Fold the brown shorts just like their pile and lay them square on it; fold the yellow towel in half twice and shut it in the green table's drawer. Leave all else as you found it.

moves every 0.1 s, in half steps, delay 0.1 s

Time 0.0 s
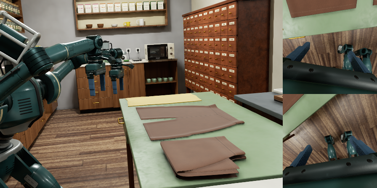C510 R445553571500600500475500403110e404510509 L460570669500600501477501403110e392524700

hold
R502502488500502500500
R505504469500504498494
R509508442500510498500
R511512419497512496496
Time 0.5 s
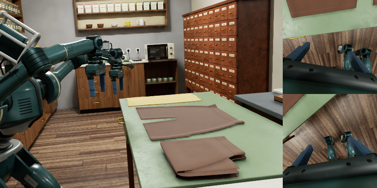C510 R446553567501600500473500404104e404510507 L460570669500600501477501403110e392524700

R515514404497514496500
R515514402497516496496
R515514402497516496500e476506439
R515514404495514497495e473506444
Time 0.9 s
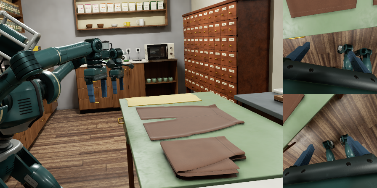C510 R449556547503600498463500407096e400512492 L460570669500600501477501403110e392524700

R515512404495514497500e473510446
R515514404497516496496e473514448
R515514402497516496500e472514450
R515512402497516496496e472514454
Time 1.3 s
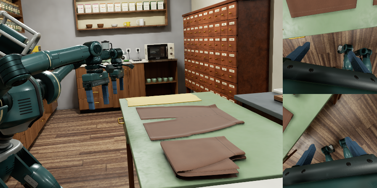C510 R452559527506600496453499412087e395514480 L460570669500600501477501403110e392524700

R515512404497514496500e473514458
R515514404497514496496
R517514404497516496500
R517512402497516496496
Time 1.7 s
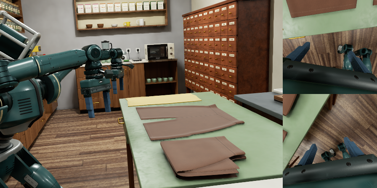C510 R455562506507599493444499417079e389518471 L460570669500600501477501403110e392524700

R515512402495516497500
R515514402495516497496
R515514404497514496500
R515514404497514496495e483510482
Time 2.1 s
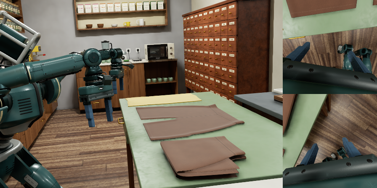C510 R458564488509599490435498424071e385522465 L460570669500600501477501403110e392524700

R515514404497514496500
R515512402495516497496
R515514402497516496500
R515514402497516494496
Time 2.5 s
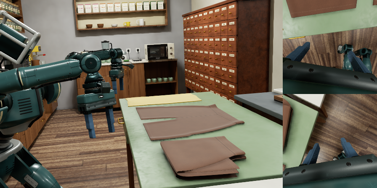C510 R462568465510599487426499432062e383524462 L460570669500600501477501403110e392523700

R515514402497516494500
R515514404495514497500
R515510417495512497500
R510508438497510496500
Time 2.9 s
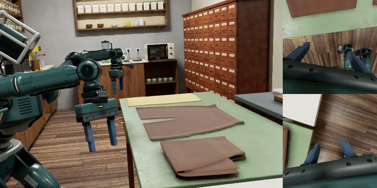C510 R465571444511598484420499441058e384528462 L460570669500600501477501403110e392524700

R506504463
R503502483498502498497
R501500496498502500497
hold
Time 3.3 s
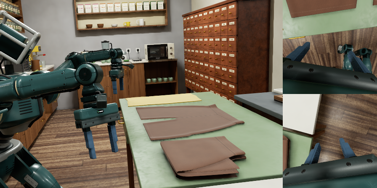C510 R466572437512598483417500444055e387530463 L460570669500600501477501403110e392523700

R500500502500500500500
hold
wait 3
L500502502498498498500
L501504504494498499500
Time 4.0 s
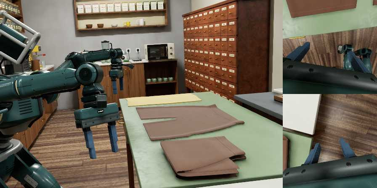C510 R466572438512598483417500444055e387530463 L460570669500600501477501403110e392523700

L499506506489496498500
L499508506488496498500e490524512
L501512504485496496500e488526512
L502514502483496497500
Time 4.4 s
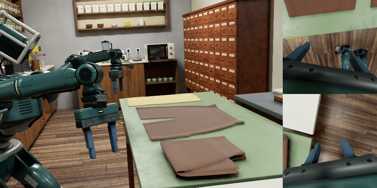C510 R466572438512598483417500444055e387530463 L460571670502600495479496402110e390528702

L504516497481496495500
L505520493477496496500e496552513
L510522486475496496500e498556511
L513522478473500496500e501562508
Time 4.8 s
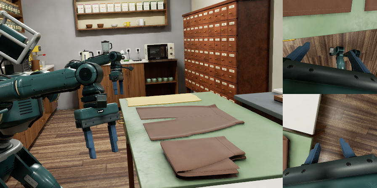C510 R466572438512598483417500444055e387530463 L460575670505598480482481403110e388538705

L517522465471502495500e512570502
L521520452469504495500e522574497
L524516437469508495500e529574489
L530510422468512493500e543570479
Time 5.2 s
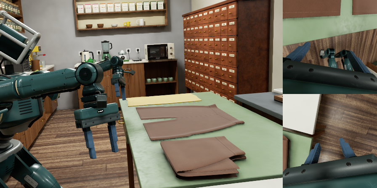C510 R466572438512598483417500444055e387529463 L464579663508591460480462410110e390552706

L532504408468516493500e548568472
L528496394469518495500e559560462
L519494377474520500500e567552453
L508492363479522507500e578542441
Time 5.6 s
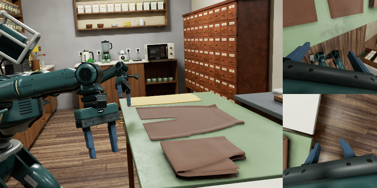C510 R466572438512598483417500444055e387530463 L470581644507579439469444423110e401566700

L497488353483526511500e584528430
L486478348489530510500e585514422
L475468346495532507500e586494415
L465462348501532506500e581478412
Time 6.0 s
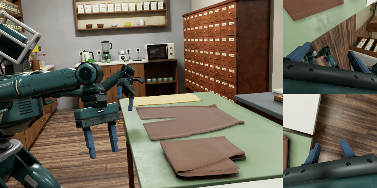C510 R466571438512598483417500444055e387529463 L471579617492571430461433436110e419572685

L454458355507532503500e576464407
L446458365512532498500e568452404
L438462376517530493500e557440404
L433466387523526490500e546430406
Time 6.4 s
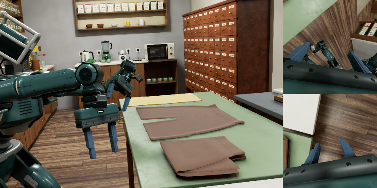C510 R466572438511598483417500444055e387530463 L462570582472573438448434446110e435565666

L433472401524524486500e534426409
Re500500500 L434478415526522484500e523420413
L438486429527518481500e511418419
L442490440529514479500e502422425
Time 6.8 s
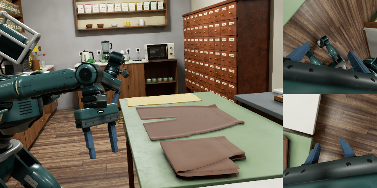C510 R466572437511598483417500444055e387530463 L448563560469586458432449447110e443550646

L450496451527510479500e494426428
L457498462525508480500e488430437
L465500471525506478500e483436444
L470504478523504478500e480442451
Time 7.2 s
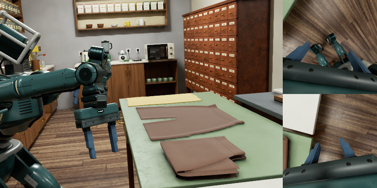C510 R466572437512598483417500444055e387529463 L437562549480596479422472445110e442533631

L477504481519502481500e479450457
L482504487516502483500e480460465
L487502492512502486500e483468472
L491502495511500490500e487476480
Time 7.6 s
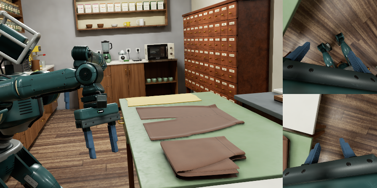C510 R466572438512598483417500444055e387530463 L432562545493599493418490444110e438523621

L495502497507500493500e490484485
L497502496503500495500
L500500498
hold
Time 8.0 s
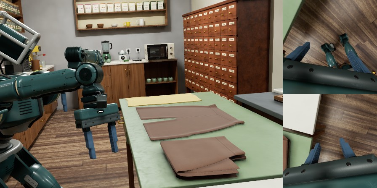C510 R466572437511598483417500444055e387530463 L430563544500600500417500444110e436519617

hold
hold
B502501502
B506502509
B511504519
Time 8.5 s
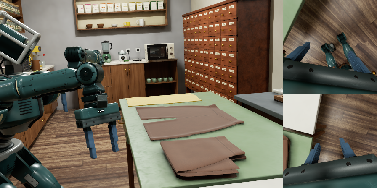C510 R467571438512598483417500444055e387530463 L431563544500600500417500443110e436519618

B517506529
B523509537
B528511545
B533513553
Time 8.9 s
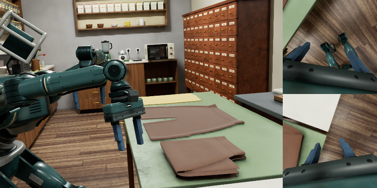C510 R487572451513598484423500436055e403530468 L442563553500600500423500436110e440519626

B537515561
B540517567
B543518572
B546520577
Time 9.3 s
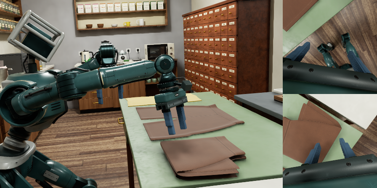C510 R525572483516598487436500423055e437530484 L462563575500600500436500423110e446519645

B548521580
B550522583
B550522584
B550522584
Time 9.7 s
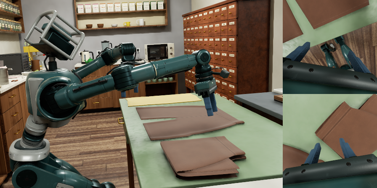C510 R565572535518598491456500410055e478530513 L481563609500600500456500410110e450519672

B550521583
B549521581
B546520577
B544519573
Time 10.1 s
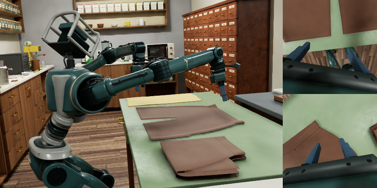C510 R591572595520598495479500402055e513530554 L493563647500600500479500402110e446519701

B541517568
B538515563
B533513556
B529512548
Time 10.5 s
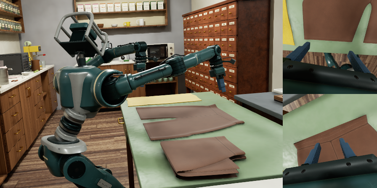C510 R601572647521598499498500400055e533530593 L494563679500600500498500400110e438519724

B524510539
B519507530
B513504521
B507502512
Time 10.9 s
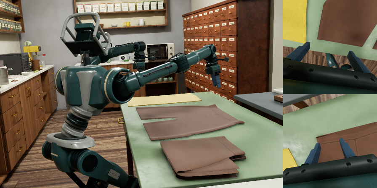C510 R603572676521598501509500400055e541530618 L493563696500600500509500400110e431519736

hold
hold
hold
hold
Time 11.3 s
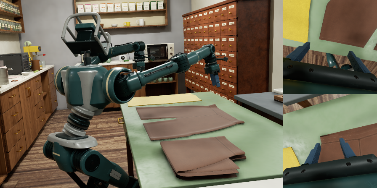C510 R602572679521598502510500401055e543530622 L492563698500600500510500401110e430519738

hold
R498510502 L498514502500500500492
R497522507500500502497 L499532506500500500476
R496538511499500504500 L498554511
R494546515499500506500 L498566514500500500474
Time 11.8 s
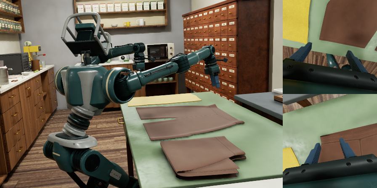C510 R602574680520598502510500401055e543531622 L492566699500600500510500401096e430520739

R493550517499500506500 L496572515
R493550517501500506495 L496572515500500500476
R493550517501500506500 L496574515e496530515
R494548515501500506500 L498572514500500500485
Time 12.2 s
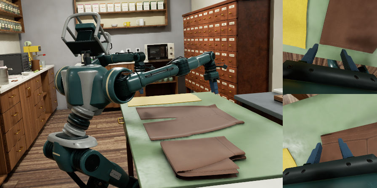C510 R601584683516599502510500401047e543535625 L491581702500600500510500401061e429528743

R494540513499498504500 L498558511
R495528509 L499540506
R497514505500500502500 L499520504
L500508502
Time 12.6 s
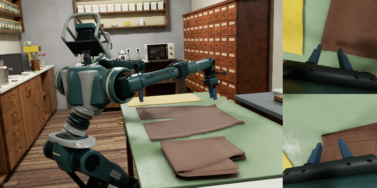C510 R599592686513599501511500401047e543539629 L491593704500600500510500401046e429534745

hold
hold
R502502500
R502506500 L500504500
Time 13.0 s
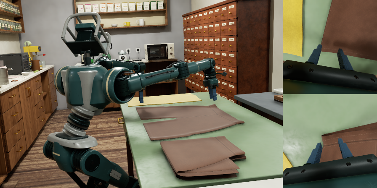C510 R599593686512599502511500401047e543540629 L491594704500600500510500401046e429534745

R500510500 L500508500
R498512500 L500512500
R500512498 L500512500
R500512498 L500512500
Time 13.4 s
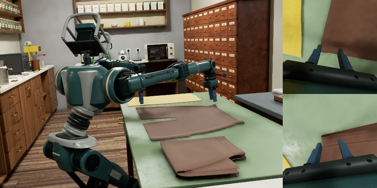C510 R599595686512599502511500401047e543540629 L491596704500600500510500401046e429535745

R500510498 L500512500
R500510500 L500512500498498500500
R500512500 L500512500
R500512500 L500512500
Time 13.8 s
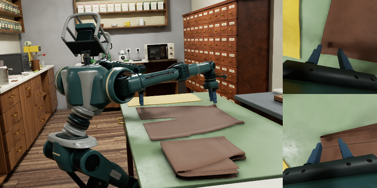C510 R599597686512599502511500401047e544541628 L491599704500600500511500401046e429536746

R500512498 L500512500
R500512498 L500510500
R500512500 L500510500
R500512500 L500512500
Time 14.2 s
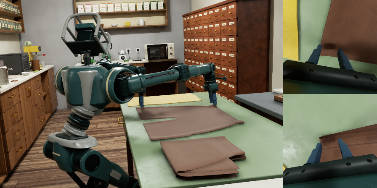C510 R599599686512599502511500401047e544542627 L491601704500600499511499401046e429538746

R498510500 L500512500
R500510498 L500512500
R500512500 L500512500
R500514500 L500512500
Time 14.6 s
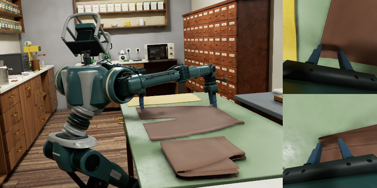C510 R599602686512599502511500401047e544543627 L491604704500600499511500401046e429539746

R500512500 L500512500
R500512498 L500512500500500498500
R500512498 L500512500
R500500500500500500497 L500500500500500500500
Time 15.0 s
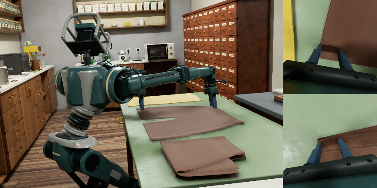C510 R599605685512599502511500401047e544545627 L491606704500600499511499401046e429541746

R500496500
hold
hold
hold
hold
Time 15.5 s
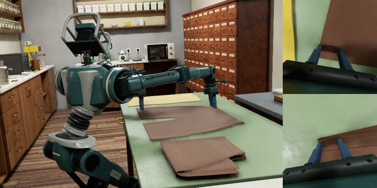C510 R599604685512599502511500401044e544545627 L491605704500600499511499401046e429541746

hold
R500502500 L500502500
R500504500 L500504500
R502508500 L500506500
R502508500
R500508500 L500506500
R502508500500500500494 L500506500500500500494
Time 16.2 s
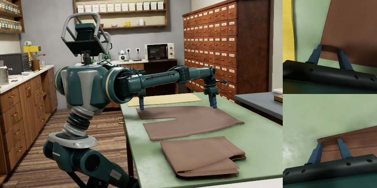C510 R599605685512599502511500401044e544545627 L491606704500600499511499401046e429541746

R502508498 L500508498
R501510496500500500490 L500508498500500502493
L499506496
R502508498500500500495 L500508498500500502494
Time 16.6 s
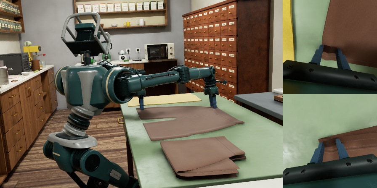C510 R599605685512599502511500401034e544545627 L491606704501600499511499401036e429541746

R501508496 L501508496
R501508496500500500494 L501506496502500500494
R501508496
R501508496500500502495 L499508496500500500494
